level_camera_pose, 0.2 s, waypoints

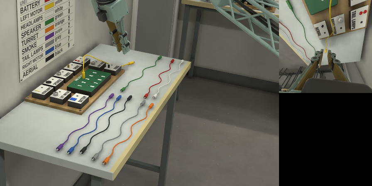R -18 700 1843, 29 92 27, -71 2 70, 22. Camera 1577, 3 44 90, 100 -8 0
R496675711529592527429502570022

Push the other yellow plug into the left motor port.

R496679712528591529427500569023
